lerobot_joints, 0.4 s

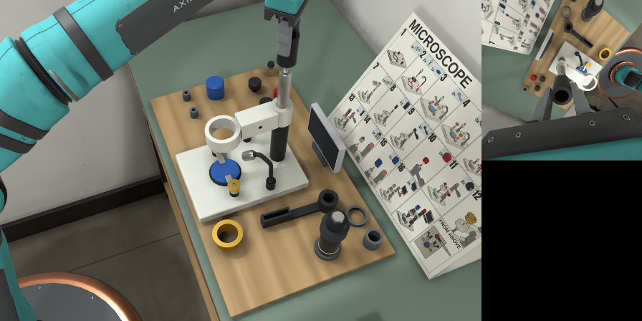R joints -27 8 68 0 104 -121, 645 293 352, 0 0 -100, -53 -85 0, 33. Camera 488 -284 864, 8 57 -82, 99 -14 -1
{"j1.pos": -26.7, "j2.pos": 8.1, "j3.pos": 67.8, "j4.pos": 0.1, "j5.pos": 103.8, "j6.pos": -121.3, "grip.pos": 30}

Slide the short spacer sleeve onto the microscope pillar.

{"j1.pos": -26.7, "j2.pos": 7.5, "j3.pos": 69.7, "j4.pos": 0.2, "j5.pos": 101.9, "j6.pos": -121.2, "grip.pos": 21}
